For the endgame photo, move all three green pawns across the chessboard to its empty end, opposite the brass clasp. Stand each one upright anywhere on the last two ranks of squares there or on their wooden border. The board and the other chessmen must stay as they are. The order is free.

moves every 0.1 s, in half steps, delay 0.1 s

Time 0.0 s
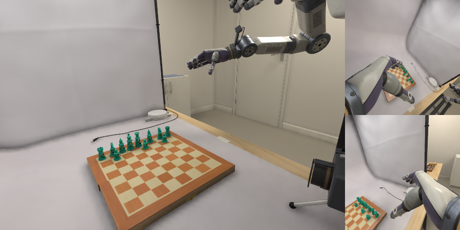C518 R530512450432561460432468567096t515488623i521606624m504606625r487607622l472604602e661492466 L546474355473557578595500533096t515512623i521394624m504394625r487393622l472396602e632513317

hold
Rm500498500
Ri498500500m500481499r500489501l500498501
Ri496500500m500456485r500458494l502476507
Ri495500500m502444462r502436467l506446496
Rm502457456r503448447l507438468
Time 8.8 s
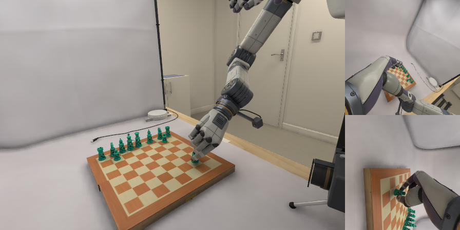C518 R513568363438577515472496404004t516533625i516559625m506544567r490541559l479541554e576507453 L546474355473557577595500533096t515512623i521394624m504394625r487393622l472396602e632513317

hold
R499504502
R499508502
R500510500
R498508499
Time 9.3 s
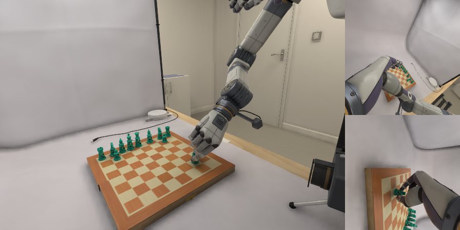C518 R513569363438577515472496404004t516533625i516559625m506544567r490541559l479541554e577508453 L546474355473557577595500533096t515512623i521394624m504394625r487393622l472396602e632513317

R500506500
R500502500
hold
hold
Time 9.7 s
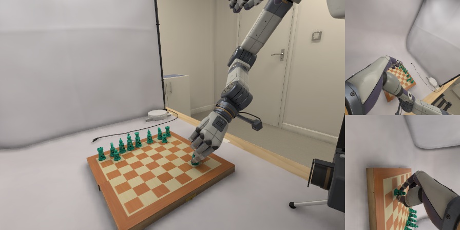C518 R513570363438577515472496404004t516533625i516559625m506544567r490541559l479541554e577508453 L546474355473557577595500533096t515512623i521394624m504394625r487393622l472396602e632513317

Rt500503499i500497499
Rt499500500i500499500
Rt500498500i500502500
Rt500496500i499504500
Rt500492500i499509500m500500502r500500502l500499501
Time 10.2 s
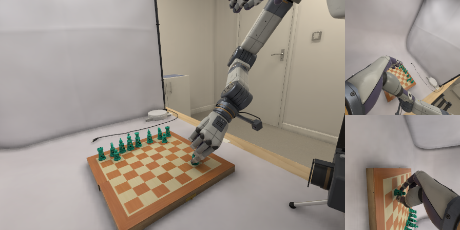C518 R513570363438577515472496404007t515530625i516561625m506544567r490541559l479541554e577508453 L546474355473557577595500533096t515512623i521394624m504394625r487393622l472396602e632513317

Rm500499503r500499503
Rt500496500m500498504r500498503l500499502
Ri500502500m500499504r500499503
Rm500500502l500500502
Rm500500502r500500502
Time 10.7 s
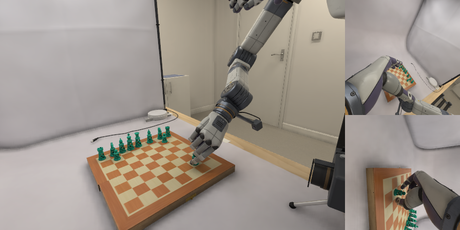C518 R513570363438577515472496404016t515524625i515569626m507542572r490539563l478540556e577508453 L546474355473557577595500533096t515512623i521394624m504394625r487393622l472396602e632513317

R500492500m500501502r500500502l500500502
R500478500
R500458504r500501501l500500502
R498440511500502500500m500501501l501499502
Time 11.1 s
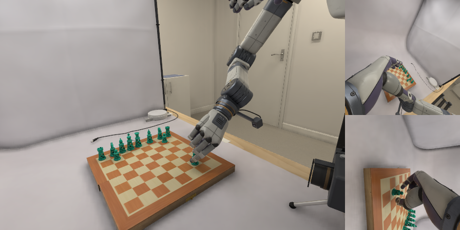C518 R513566363438577515472496404017t515524625i515569626m507543573r490539565l478540558e576507454 L546474355473557578595500533096t515512623i521394624m504394625r487393622l472396602e632513317

R485442531501510498500
R464462563501520498500
R449486586501526498500
R442498596498528499500e498476539
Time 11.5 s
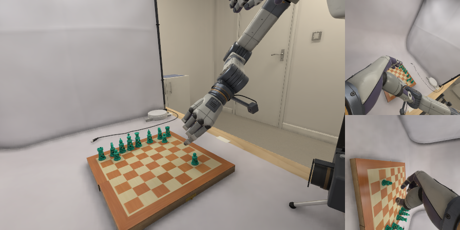C518 R507557374441578522462497408017t515524625i515569626m507544574r491540566l479539559e574502461 L546474355473557578595500533096t515512623i521394624m504394625r487393622l472396602e632513317

R445502593498528499500
R451506583501526498500
R461510568501522498500
R471510548500516500500
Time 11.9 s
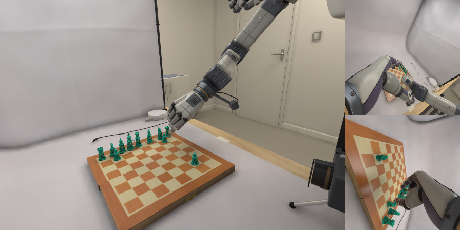C518 R497558392447578532446497416017t515524625i515569626m507544574r491540566l479539559e574499467 L546474355473557577595500533096t515512623i521394624m504394625r487393622l472396602e632513317

R480510535500510500500
R488506523500506500500
R491504513500504500500
R496504507
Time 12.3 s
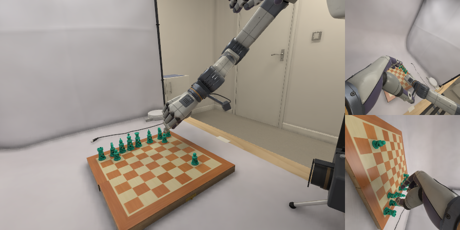C518 R494560397448578534441497419017t515524625i515569626m507544574r491540566l479539559e575498468 L546474355473557577595500533096t515512623i521394624m504394625r487393622l472396602e632513317

R498502503
hold
hold
hold
R493512503
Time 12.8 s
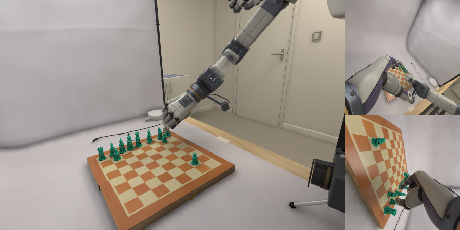C518 R494560398449578535441497419017t515524625i515569626m507544574r491540566l479539559e575498468 L546474355473557577595500533096t515512623i521394624m504394625r487393622l472396602e632513317

R487526508
R481536511
R480536513
R483530511
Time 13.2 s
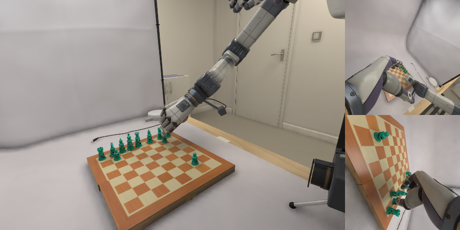C518 R491566400449578535441497419017t515524625i515569626m507544574r491540566l479539559e575500466 L546474355473557577594500533096t515512623i521394624m504394625r487393622l472396602e632513317

R490522508
R492514505
R495508504
R497504501
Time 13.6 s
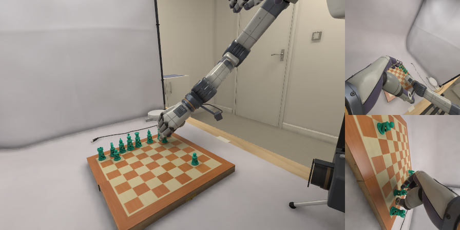C518 R489570401449578535441497419017t515524625i515569626m507544574r491540566l479539559e575500464 L546474355473557577594500533096t515512623i521394624m504394625r487393622l472396602e632513317

hold
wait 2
Rt500507500i500494500
hold
Ri500494500
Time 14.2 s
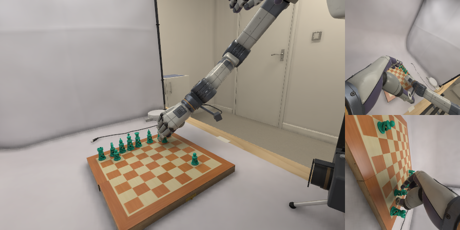C518 R489570401449578535441497419013t515527625i515567626m507544574r491540566l479539559e575501464 L546474355473557577595500533096t515512623i521394624m504394625r487393622l472396602e632513317

Rt500506500i501494500
Rt500505500i501494500
Rt500506500i501494500
Rt500503499i500496499
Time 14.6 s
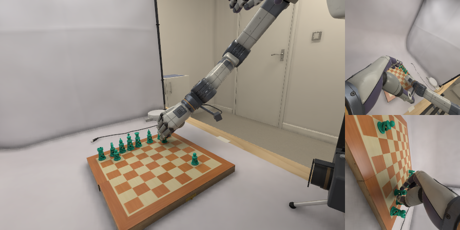C518 R489570401449578535441497419005t515533625i516561626m507544574r491540566l479539559e575501464 L546474355473557577595500533096t515512623i521394624m504394625r487393622l472396602e632513317

Rt501507497i501493497m500500498r500501498l500501498
R501494498m500500497r500500497l500500497
R502480494t501509498i502491498
R505468477500496500500i501492498m500500497r499500497l500500498
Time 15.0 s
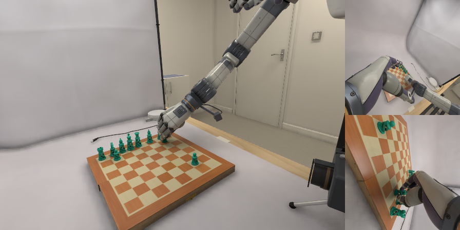C518 R489569401449578535441497419004t515533624i516560625m507544572r491540563l479539557e574500465 L546474355473557577595500533096t515512623i521394624m504394625r487393622l472396602e632513317

R511466454500488500500m500500497r499500497l500501498
R515474429502478501500
R520486406500468500500m500500497r500501498l500501498
R524494394500464500500e468498465
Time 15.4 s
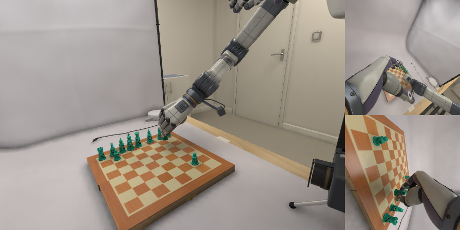C518 R491563390445578529450497414003t515533625i516560626m507544569r490540561l478540555e571500462 L546474355473557577595500533096t515512623i521394624m504394625r487393622l472396602e632513317

R525498392500462500500
R525500392500462500500
R523504395498462499500
R518508409498468499500
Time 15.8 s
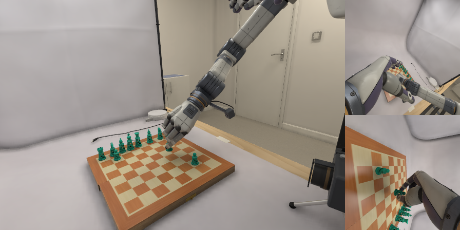C518 R496563368439578514474497403003t515533625i516560626m507544567r490541560l478541554e564499453 L546474355473557577594500533096t515512623i521394624m504394625r487393622l472396602e632513317

R514514430498476499500
R511518454500486500500
R507520474
R506518487
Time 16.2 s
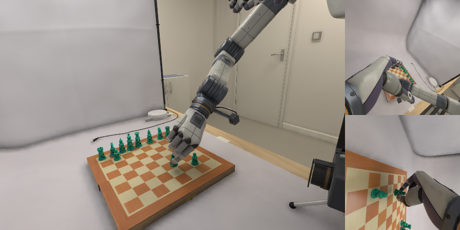C518 R498566354438578505489497401003t515533625i516560626m507544567r490541560l478541554e561500446 L546474355473557577594500533096t515512623i521394624m504394625r487393622l472396602e632513317

R502510497498500499500
hold
hold
R499506502
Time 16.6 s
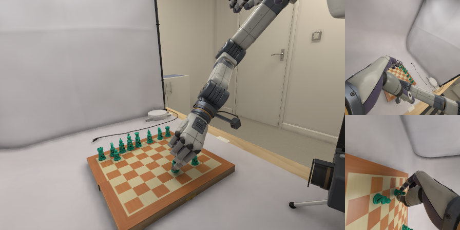C518 R498567353438578504489497401003t515533625i516560626m507544567r490541560l478541554e562501445 L546474355473557577595500533096t515512623i521394624m504394625r487393622l472396602e632513317

R500512500
R500512500
R500508500
hold
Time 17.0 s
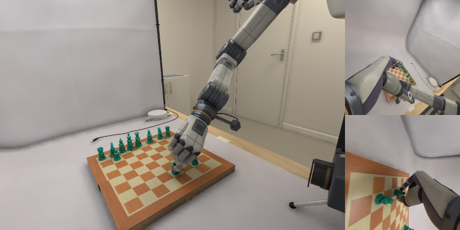C518 R498569353438578504489497401003t515533625i516560626m507544567r490541560l478541554e562502444 L546474355473557577594500533096t515512623i521394624m504394625r487393622l472396602e632513317

R500502500
hold
hold
Rt500504499i500496499
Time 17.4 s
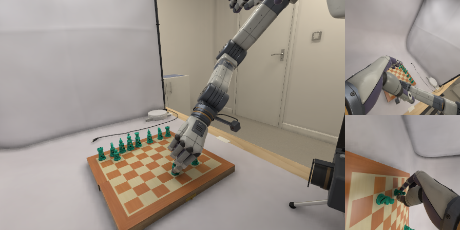C518 R498570353438578504489497401003t515533625i516560626m507544567r490541560l478541554e562502444 L546474355473557577595500533096t515512623i521394624m504394625r487393622l472396602e632513317

Rt499500500i500499500
Rt500498500i500502500
Rt500496500i499504500
Rt501490499i500510499m500500502r500500502l500500501
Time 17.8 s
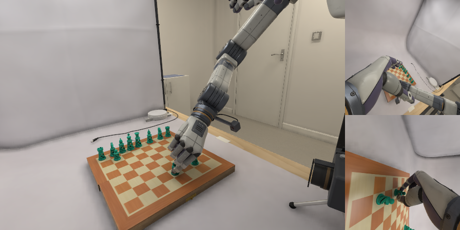C518 R498570353438578504489497401006t515532625i515561626m507544567r490541560l478541554e562502444 L546474355473557577595500533096t515512623i521394624m504394625r487393622l472396602e632513317

Rt500492499m500499503r500500503l501499503
Rt500495499i500505499m500498504r500500503l501498503
Ri500501500m499499504r500500503l501498503
R500494500t500501500m499500504l500500502
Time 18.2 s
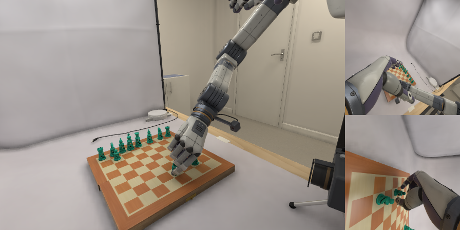C518 R498570353438578504489497401017t515524624i515570625m507543571r490541563l479539557e562502444 L546474355473557577595500533096t515512623i521394624m504394625r487393622l472396602e632513317

R500480500m500500502r500500502l500500502
R499460502m500501502r500500502
R496442502
R475442513502508501500
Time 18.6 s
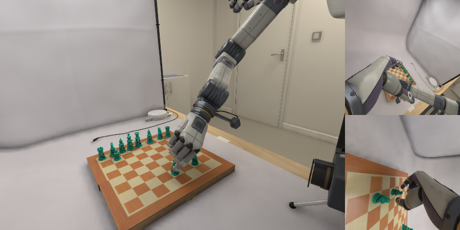C518 R498564353438578504489497401017t515525624i515570625m506543574r490541565l479539559e560499447 L546474355473557578595500533096t515512623i521394624m504394625r487393622l472396602e632513317

R443462522502522501500
R417482532501532503500
R405496536501534503500
R401500538502534504500
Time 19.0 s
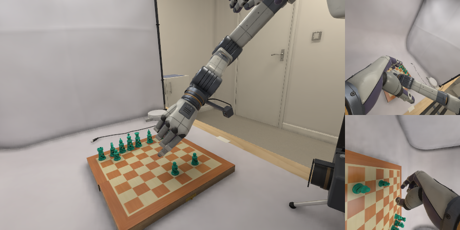C518 R486557359438577514474497404017t515525624i515570625m506543574r490541566l479539559e558498445 L546474355473557577594500533096t515512623i521394624m504394625r487393622l472396602e632513317

R400502540502534504500
R408506538501534503500
R419508533500530504500
R433510526501524503500
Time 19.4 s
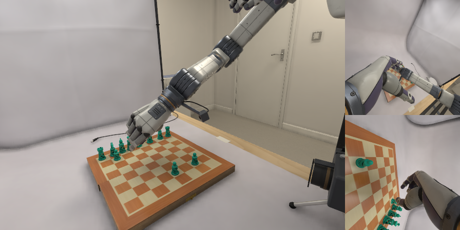C518 R467558368442576529452497412017t515525624i515570625m506543574r490541566l479539559e555498435 L546474355473557577594500533096t515512623i521394624m504394625r487393622l472396602e632513317

R452510519501516503500
R468506513501512503500
R480506509
R486502503502504501500
